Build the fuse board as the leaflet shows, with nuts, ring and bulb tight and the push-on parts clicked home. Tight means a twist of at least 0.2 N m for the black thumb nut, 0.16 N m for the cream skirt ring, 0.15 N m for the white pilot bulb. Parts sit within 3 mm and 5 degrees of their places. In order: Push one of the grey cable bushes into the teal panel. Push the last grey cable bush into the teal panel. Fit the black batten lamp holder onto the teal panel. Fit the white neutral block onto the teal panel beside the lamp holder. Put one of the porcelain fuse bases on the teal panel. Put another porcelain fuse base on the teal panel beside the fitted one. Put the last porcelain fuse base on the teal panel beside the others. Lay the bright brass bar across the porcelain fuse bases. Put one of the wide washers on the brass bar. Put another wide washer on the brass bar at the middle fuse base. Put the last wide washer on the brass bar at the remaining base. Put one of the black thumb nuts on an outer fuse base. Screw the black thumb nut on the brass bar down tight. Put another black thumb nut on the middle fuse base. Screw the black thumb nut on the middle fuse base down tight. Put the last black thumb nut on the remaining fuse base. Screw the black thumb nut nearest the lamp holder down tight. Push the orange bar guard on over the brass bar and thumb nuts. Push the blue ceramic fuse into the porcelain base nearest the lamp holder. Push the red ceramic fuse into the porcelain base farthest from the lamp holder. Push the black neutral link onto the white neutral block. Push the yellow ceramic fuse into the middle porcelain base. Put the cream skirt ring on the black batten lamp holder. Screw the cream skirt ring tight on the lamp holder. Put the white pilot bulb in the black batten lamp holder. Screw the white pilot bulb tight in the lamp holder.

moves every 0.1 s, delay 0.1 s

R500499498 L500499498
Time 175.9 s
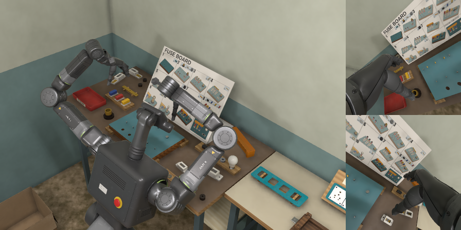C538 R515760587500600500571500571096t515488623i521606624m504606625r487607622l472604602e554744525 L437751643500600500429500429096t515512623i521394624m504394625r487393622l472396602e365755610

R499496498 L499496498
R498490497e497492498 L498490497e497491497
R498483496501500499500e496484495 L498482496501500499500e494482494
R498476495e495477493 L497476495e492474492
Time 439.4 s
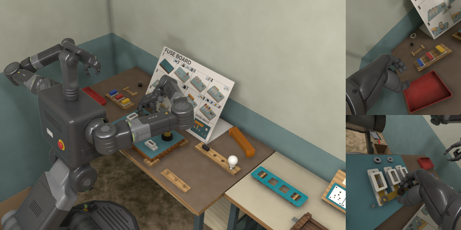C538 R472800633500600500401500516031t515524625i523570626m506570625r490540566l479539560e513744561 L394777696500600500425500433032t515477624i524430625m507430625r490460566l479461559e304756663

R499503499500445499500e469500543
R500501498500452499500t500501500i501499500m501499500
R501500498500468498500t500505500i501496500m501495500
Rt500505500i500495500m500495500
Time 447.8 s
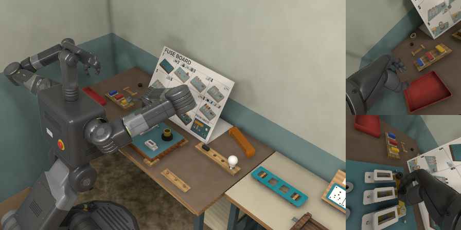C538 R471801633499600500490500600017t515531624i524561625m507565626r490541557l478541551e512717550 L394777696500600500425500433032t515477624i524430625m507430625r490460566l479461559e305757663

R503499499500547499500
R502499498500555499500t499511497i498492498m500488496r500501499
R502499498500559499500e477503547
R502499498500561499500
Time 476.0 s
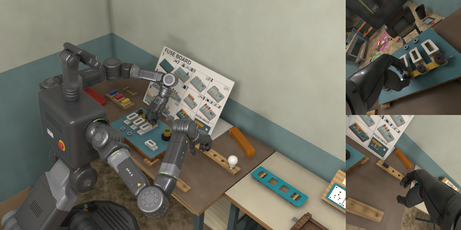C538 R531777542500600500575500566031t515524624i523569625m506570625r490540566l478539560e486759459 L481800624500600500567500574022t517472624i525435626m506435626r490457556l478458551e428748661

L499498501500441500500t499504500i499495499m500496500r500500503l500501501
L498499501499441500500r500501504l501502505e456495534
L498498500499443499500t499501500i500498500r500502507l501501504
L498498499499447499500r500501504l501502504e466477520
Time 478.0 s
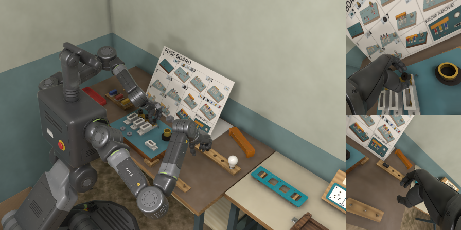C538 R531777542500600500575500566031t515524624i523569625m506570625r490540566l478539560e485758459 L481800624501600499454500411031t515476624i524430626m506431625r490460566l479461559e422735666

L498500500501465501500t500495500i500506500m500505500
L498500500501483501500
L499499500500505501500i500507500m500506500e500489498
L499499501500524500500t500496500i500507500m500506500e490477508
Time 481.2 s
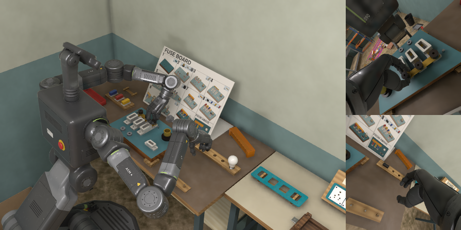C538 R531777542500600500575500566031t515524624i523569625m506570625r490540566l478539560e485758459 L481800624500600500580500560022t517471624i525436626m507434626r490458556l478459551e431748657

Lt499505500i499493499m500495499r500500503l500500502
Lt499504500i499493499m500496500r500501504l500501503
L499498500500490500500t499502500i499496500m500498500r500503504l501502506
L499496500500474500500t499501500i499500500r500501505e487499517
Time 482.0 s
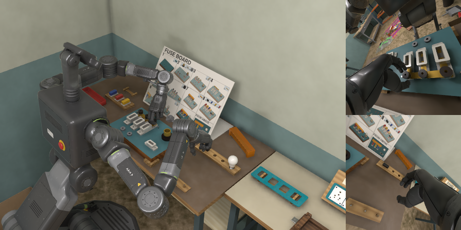C538 R531777542500600500575500566031t515524624i523569625m506570625r490540566l478539560e486758459 L482800624500600501529499596031t515476624i524430625m507430625r490460564l478460558e422748667

L498498499499442499500l500500501
L498498499499446499500e464481522
L498499499499451499500e471470515
L498498500499458499500
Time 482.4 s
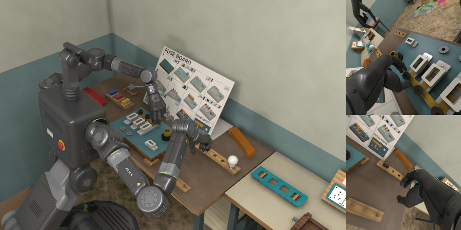C538 R531777542500600500575500566031t515524624i523569625m506570625r490540566l478539560e485759459 L481800624500600501452499588031t515476624i524430625m507430625r490460566l478461559e405745680

L498498500499464499500
L499499500499467500500e496468497
L499499500499467500500e499474496
L498499499500467500500e501497499
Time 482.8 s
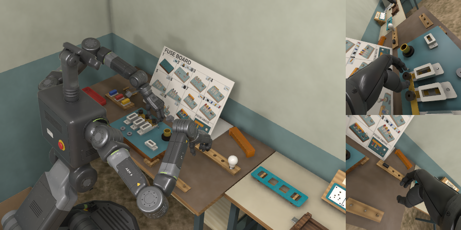C538 R531777542500600500575500566031t515524624i523569625m506570625r490540566l478539560e485759459 L481800624500600500415500553031t515476624i524430625m507430625r490460566l478460559e399731681

L498500499500467500500e502521503
L500499501500466500500e507526501
L500499501500459500500
L500499500500452500500
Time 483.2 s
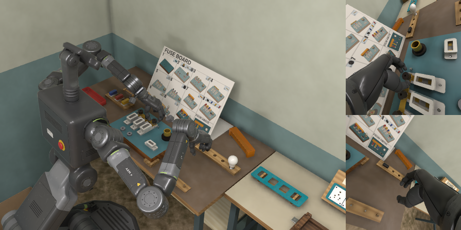C538 R530777542500600500575500566031t515524624i523569625m506570625r490540566l478539560e485759459 L481800624499600500400499507031t515476624i524430625m507430625r490460566l478460559e400735681

L500499499501447500500
L500499499501443500500e544501471
L500500500501440500500
L499502500500440500500e544506462
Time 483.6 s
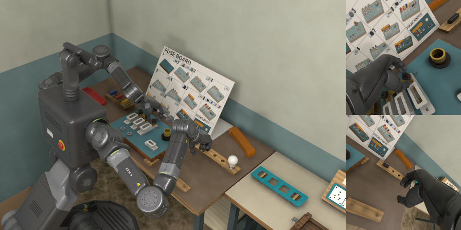C538 R531777542500600500575500566031t515524624i523569625m506570625r490540566l478539560e485759459 L481799624500600499423500436031t515476624i524430625m507430625r490460566l478460559e414738674

L498504500500444501500e538494462
L498501500501451501500e530491466
L499499500501466501500t500495500i500504500m500505500
hold
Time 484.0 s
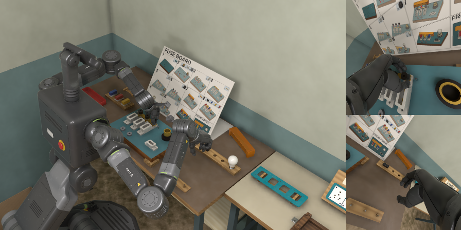C538 R531777542500600500575500566031t515524624i523569625m506570625r490540566l478539560e485758459 L481800624501600500487500401031t515476624i524430625m507430625r490460566l478460559e428737660

L499500501500507501500i500504500m500505500e499486499
L499499501500527500500t499496500i500505500m500505500e490476508
L498499501500543500500t499496500m499500500
L498499500500553500500t499500500i500505500
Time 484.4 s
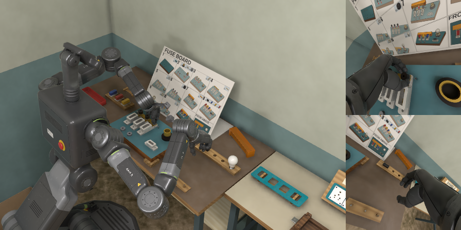C538 R531777542500600500575500566031t515524624i523569625m506570625r490540566l478539560e486758459 L482801624500600500469500405021t516472625i524437625m507436626r490460566l478460559e428733659

L498499501500558500500i500505500
L498499502500560500500t500494498i499502499m500503499
L498499501500558500500t501487497i499502499m500506499r500500498l501500498e457501532
L499499501500556499500t501483495i499505498m500508498r500500497e462500524
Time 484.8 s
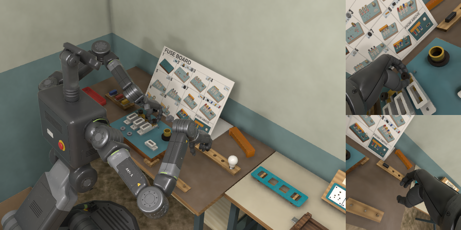C538 R531777542500600500575500566031t515524624i523569625m506570625r490540566l478539560e486759459 L481801624499600500410499457019t516471624i524438625m506436625r490460566l478460559e414731672

L499499501499550499500r500500497l501500497
L500499502499543499500t499486496i499507498r500500497
L500499502499537500500r500500497l500500498
L501498502499534500500t498486496m500507497r500500497l500500498
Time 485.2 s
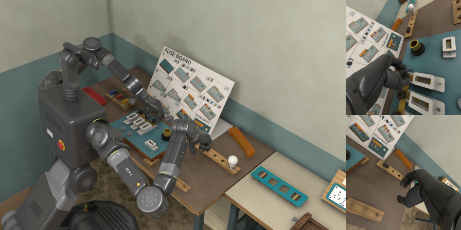C538 R530777542500600500575500566031t515524624i523569625m506570625r490540566l478539560e485759459 L481801624500600501403499523017t517469624i524438625m506437625r490460562l479460556e401730680

L501498502499533499500r500500497l500500498
L501498502499532499500e499522504
L501498502499532499500r500499498l500499498e503533503
L501499502499533500500
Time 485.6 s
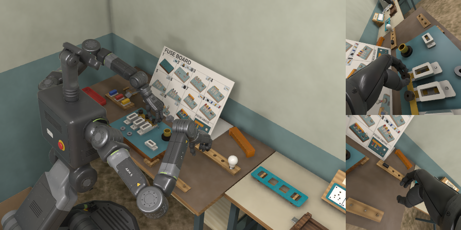C538 R530777542500600500575500566031t515524624i523569625m506570625r490540566l478539560e485759459 L481801624500600501423499564017t517470624i524439625m506437625r490460559l479460554e399733682

L501499502500539500500
L501499502500546500500t497486496r499499498l500499498
L501499501500553500500e534520480
L502499501499557500500
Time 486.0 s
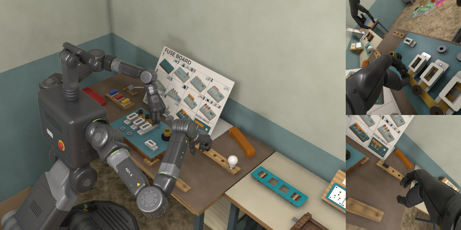C538 R530777542500600500575500566031t515524624i523569625m506570625r490540566l478539560e485759459 L481801624500600501471499596017t517469624i524438625m506437625r490459557l478459551e405746680

L502499501499559500500t497487496r500498499e547505465
L502499500499561500500
L501499500500557500500
L501499500500549500500t496488496e535495463
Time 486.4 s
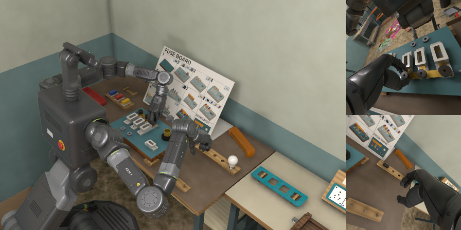C538 R530777542500600500575500566031t515524624i523569625m506570625r490540566l478539560e485759459 L481801624501600500552500586017t517469624i524438626m506436625r490457555l478458551e422749667

L501499500500533500500t498494499i499503499m500503499
Lt501500500i500499500m500501500
L500498499500494500500t500501500m500499500
L500496500500474501500t500502500i500499500
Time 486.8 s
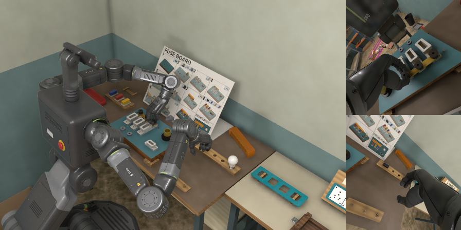C538 R531777542500600500575500566031t515524624i523569625m506570625r490540566l478539560e485758459 L481801624501600500579500561019t518469624i524436626m506435626r490457555l478458551e430748657

L499496500500457501500t499503500i500499500m500499500e476501528
L499497500500447500500t500503500i500498500m500497500e465500536
L498498501500442500500t499505500i499495499m500495500r500503503l500501501
L498498500499440500500t498504500m500497500r500503504l500502505e455496535
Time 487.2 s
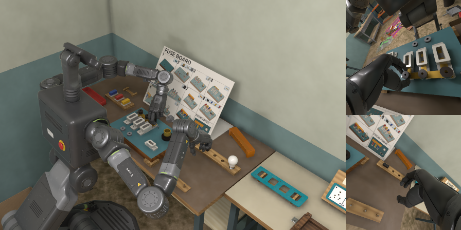C538 R531777542500600500575500566031t515524624i523569625m506570625r490540566l478539560e486759459 L482800624500600501529499596025t517473624i525433626m506432626r490457556l478459551e422748667

L498498500499442499500i499498500r500501505l500501504
L498498499499446499500r500500503l500500504e462481523
L498499499499451499500i500501500r500499504l501501504e471471515
L499499499499458499500r500499504l501501504
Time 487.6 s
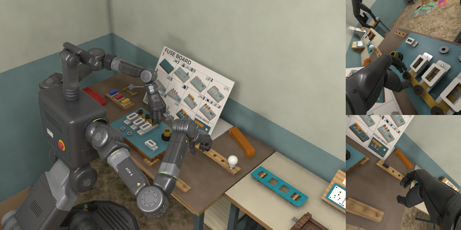C538 R531777542500600500575500566031t515524624i523569625m506570625r490540566l478539560e485759459 L481800624500600501452499588031t516476624i524430626m506430626r490459561l478460556e405744680

L499498500499464499500
L498499500499467500500r500500502e495465497
L498499500500468500500r500501501e499474496
L498500499500467500500t499500500e501498499
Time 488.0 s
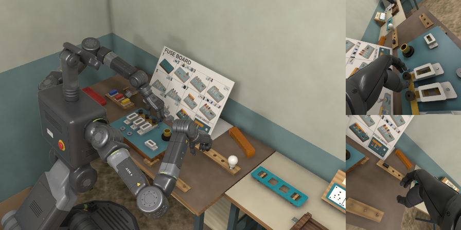C538 R531777542500600500575500566031t515524624i523569625m506570625r490540566l478539560e485759459 L481800624500600500415500553031t516476624i524430625m506430626r490459565l479461559e399731681

L499500499500466500500r500501501e503522503
L500499501500465500500e506527502
L500499501500459500500
L500498500500453500500
